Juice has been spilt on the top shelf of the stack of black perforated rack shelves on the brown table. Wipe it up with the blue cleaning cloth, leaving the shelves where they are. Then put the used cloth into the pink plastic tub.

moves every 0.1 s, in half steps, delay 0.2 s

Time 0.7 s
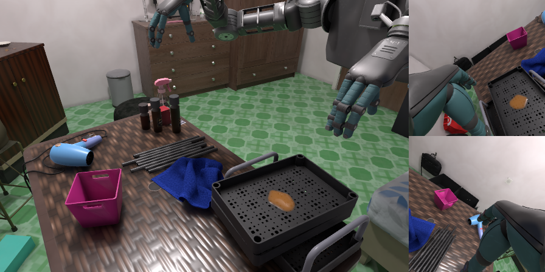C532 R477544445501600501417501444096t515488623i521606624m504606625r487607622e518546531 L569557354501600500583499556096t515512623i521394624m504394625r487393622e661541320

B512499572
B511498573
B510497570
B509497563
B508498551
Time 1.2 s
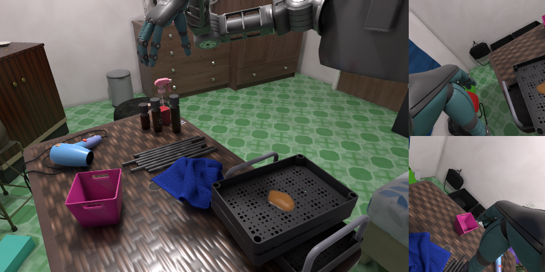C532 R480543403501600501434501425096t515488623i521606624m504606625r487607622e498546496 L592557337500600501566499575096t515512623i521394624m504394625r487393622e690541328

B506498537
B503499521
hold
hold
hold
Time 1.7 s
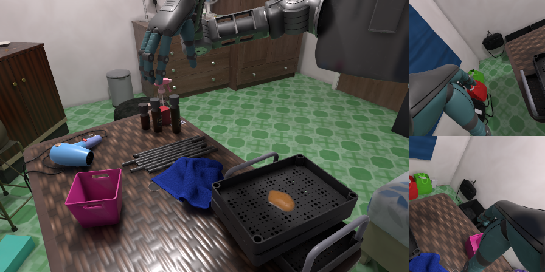C532 R485543384500600501443501418096t515488623i521606624m504606625r487607622e492546479 L604557332500600501557499582096t515512623i521394624m504394625r487393622e702541334

hold
hold
hold
E499500
E484504
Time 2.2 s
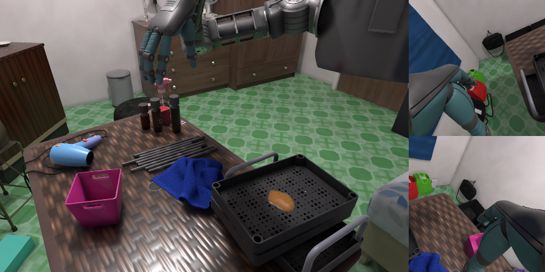C532 R485543384500600501443501418096t515488623i521606624m504606625r487607622e492546479 L604557332500600501557499582096t515512623i521394624m504394625r487393622e702541334

E456511
E427518
E411522
E417521
E443514
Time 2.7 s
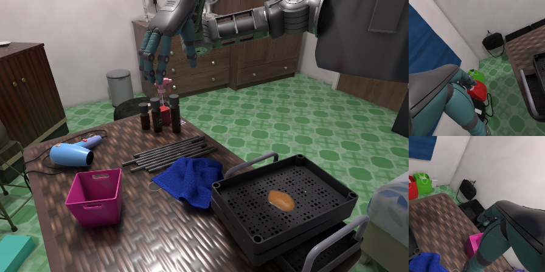C532 R485543384500600501443501418096t515488623i521606624m504606625r487607622e492546479 L604557332500600501557499582096t515512623i521394624m504394625r487393622e702541334

hold
hold
hold
hold
hold
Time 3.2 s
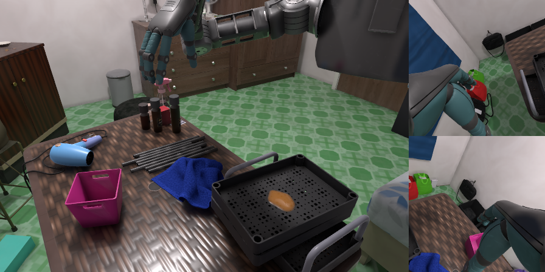C532 R485543384500600501443501418096t515488623i521606624m504606625r487607622e492546479 L604557332500600501557499582096t515512623i521394624m504394625r487393622e702541334

hold
R511542513
R521586525500498500500
R525610534
R526606532500496500500
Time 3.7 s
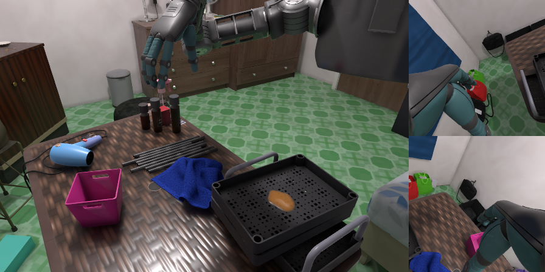C532 R487552386500600501444501417096t515488623i521606624m504606625r487607622e493548486 L604557332500600501557499582096t515512623i521394624m504394625r487393622e702541334

R523606528
R521608528498498499500
R519610524
R516610520
R515610515
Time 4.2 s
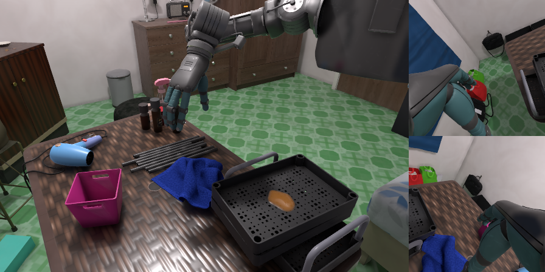C532 R492580394500600500445500416096t515488623i521606624m504606625r487607622e497550504 L604557332500600501557499582096t515512623i521394624m504394625r487393622e702541334

R509604512
R507568508
hold
hold
R498498499
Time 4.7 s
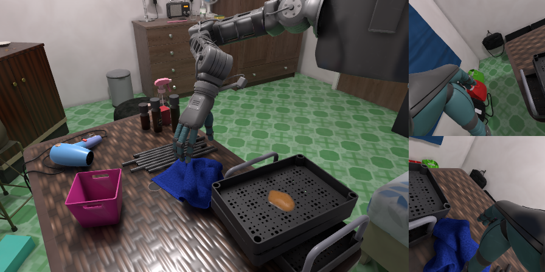C532 R495600397500600500445500416096t515488623i521606624m504606625r487607622e499551509 L604557332500600501557499582096t515512623i521394624m504394625r487393622e702541334

hold
hold
R498540499
R498578499e506522497
R500596500
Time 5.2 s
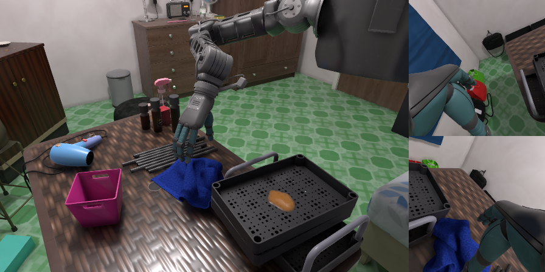C532 R495603397500600500445500416096t515488623i521606624m504606625r487607622e499552509 L604557332500600501557499582096t515512623i521394624m504394625r487393622e702541334

R501588498
R500574500
R500560500
R498546499
R500534500
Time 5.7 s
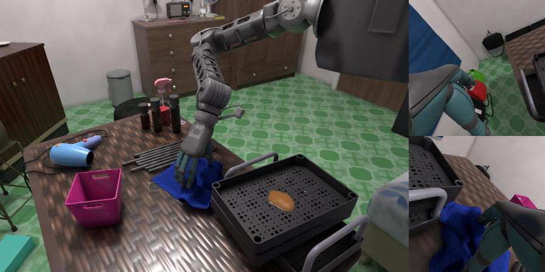C532 R495624397500600500445500416096t515488623i521606624m504606625r487607622e502560508 L604557332500600501557499582096t515512623i521394624m504394625r487393622e702541334

R500520500
hold
hold
Rt500505501i500495501m500494500r500494500
Rt500512501i500488501m500488500r500488500
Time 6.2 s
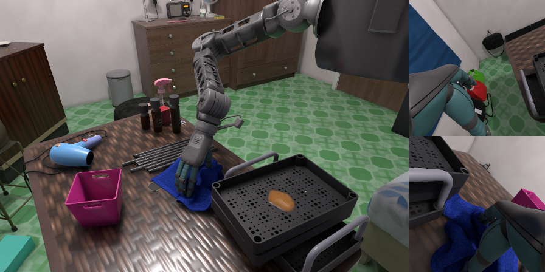C532 R495629397500600500445500416096t515488623i521606624m504606625r487607622e503562507 L604557332500600501557499582096t515512623i521394624m504394625r487393622e702541334

Ri500486501m500488500r500488500
Rt500514501i500488500m500488500r500488500
Rt500514501i500489500m500488500r500488500
Rt500514500i500489500m500488500r500488500
Rt501508500i500497500m500499500r500495500
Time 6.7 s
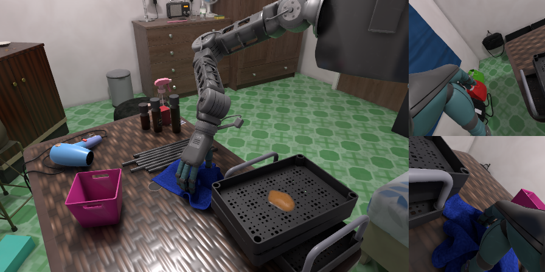C532 R495628397500600500445500416071t515503624i521588626m504589625r488589622e503562507 L604557332500600501557499582096t515512623i521394624m504394625r487393622e702541334

Rt502521498i500490499m500495499r500496500
Rt503534493i500482497m500490498r500495500
Rt503535491i500479496m500487498r500494500
Rt502526492i499482496m500487498r500490500
R500500500t501515495i499486497m500488499r500489500
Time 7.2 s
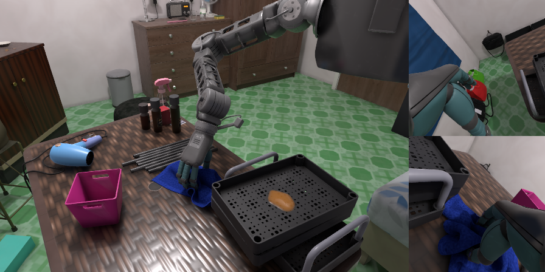C532 R495629397500600500445500416018t517538619i521567623m504575624r488579622e503562507 L604557332500600501557499582096t515512623i521394624m504394625r487393622e702541334

Rt501512496i500487497m500489499r500490500
Rt501514495i500486497m500491499r500492500
Rt501516493i500484495m500491498r500493500
Rt501517493i499483495m500491498r500494500
Rt501518492i499482494m501491498r500495500
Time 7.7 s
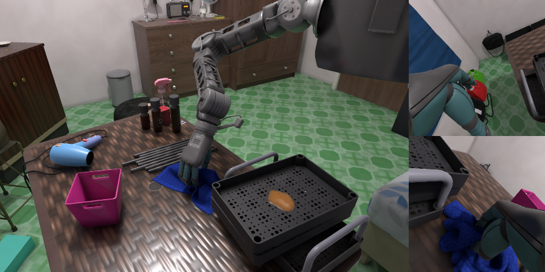C532 R495628397500600500445500416006t518543620i521563624m504565624r488565622e503562507 L604557332500600501557499582096t515512623i521394624m504394625r487393622e702541334

Rt501519491m501491497r500496500
Rt501520491i500481493m501490497r500496500
Rt501520490i500480493
R500496500t501521490m500490497r500497499
R500476500t501522489i498479492m500489496r500497499
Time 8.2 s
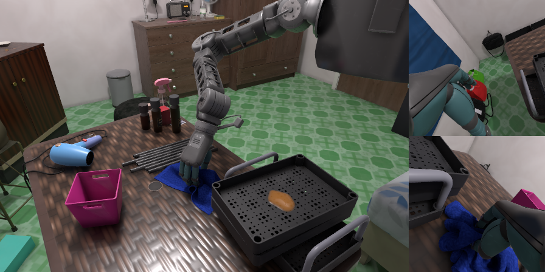C532 R495628397500600500445500416004t518543620i522562625m504563625r487559622e503562508 L604557332500600501557499582096t515512623i521394624m504394625r487393622e702541334

R502450501
R500418500t501523489i498479492r500497500
R500398500m501490496
R500390500
R504390497t501524488i497478491m500489496
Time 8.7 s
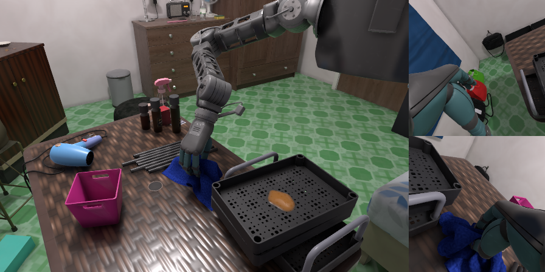C532 R495613397500600500445500416004t519542621i522561626m504561625r487556622e500556509 L604557332500600501557499582096t515512623i521394624m504394625r487393622e702541334

R510390494r500498500
R520394488
R535402478t502525488i502477491m501489495
R539420474e488516450
R527454483t502525487
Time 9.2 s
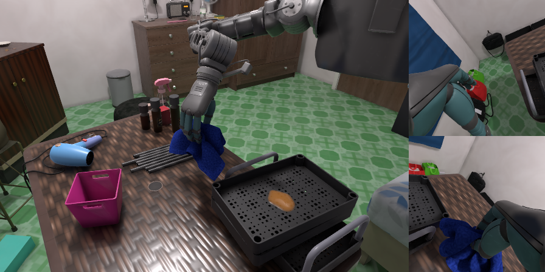C532 R499585394500600500445500416003t517542621i519561626m503560625r487555622e497552504 L604557333500600501557499582096t515512623i521394624m504394625r487393622e702541334

Rt501526487m501488495r500498499
hold
hold
R499500497t501527486
hold
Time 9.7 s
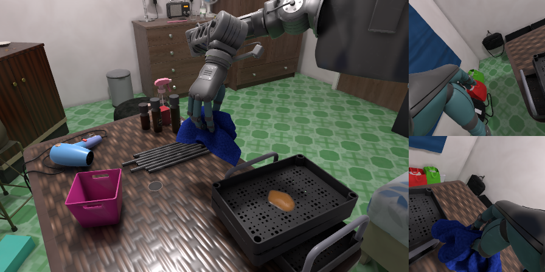C532 R502580392500600500445500416002t519542622i527559626m504560626r487553622e496553500 L604557333500600501557499582096t515512623i521394624m504394625r487393622e702541334

R500500500
hold
hold
hold
hold
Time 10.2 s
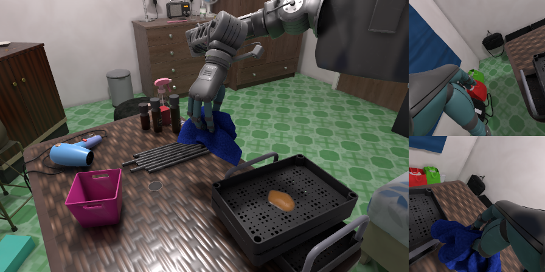C532 R502580392500600500445500416002t519542622i527559626m504560626r487553622e496553500 L604557332500600501557499582096t515512623i521394624m504394625r487393622e702541334

hold
hold
R534500480500484500500
R568502457499470502500
R589502446499464502500
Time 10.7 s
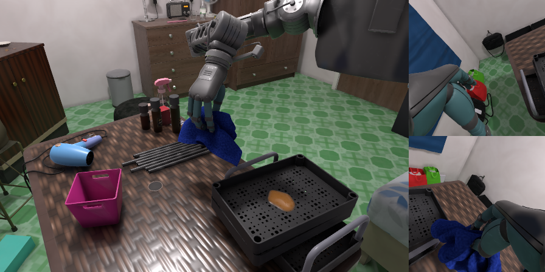C532 R504580391500600500448500414002t519542622i527559626m504560626r487553622e496554498 L604557333500600501557499582096t515512623i521394624m504394625r487393622e702541334

R588500447500464500500
R584502450500464500500i492479491
R582502449500464500500m501488495
R578504453500464500500i496477490
R571504457500464500500t504527486r501499500
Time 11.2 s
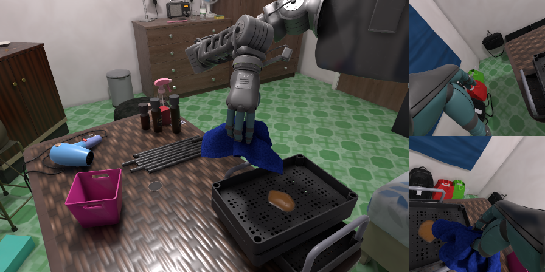C532 R527580377500600500478500402002t516542622i517560626m503559626r487553621e498564480 L604557333500600501557499582096t515512623i521394624m504394625r487393622e702541334

R560510464500464500500
R553520469500464500500
R547540473499468497500r500499500
R541560474498472499500
R525576484500474500500
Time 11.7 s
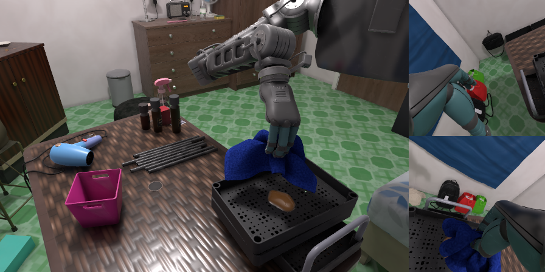C532 R542585368500600500510500401002t516542622i516560626m503559626r488552622e502569468 L604557332500600501557499582096t515512623i521394624m504394625r487393622e702541334

R510584494500474500500
R500578500500478500500
R497564501500486500500
R500550500
R500538500498498499500
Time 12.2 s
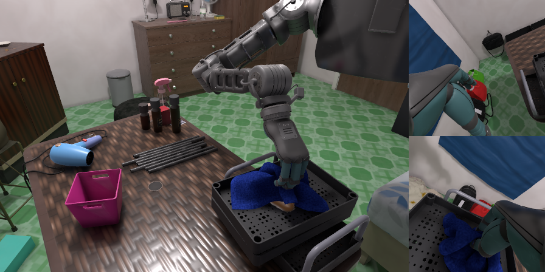C532 R546604366500600500530500405002t517542622i516560626m504558626r487552622e505574471 L604557332500600501557499582096t515512623i521394624m504394625r487393622e702541334

R500522500
hold
hold
hold
hold
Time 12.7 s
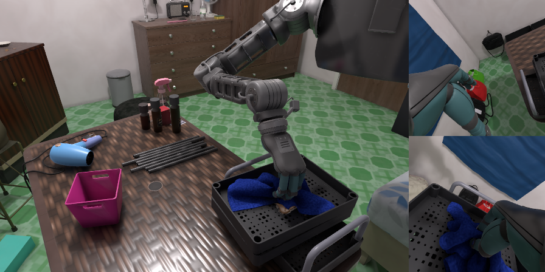C532 R546609366500600500531500405002t517542622i516560626m504558626r487552622e506576472 L604557332500600501557499582096t515512623i521394624m504394625r487393622e702541334

R496500495
R491500491
R483500489
R479498493
R480500503
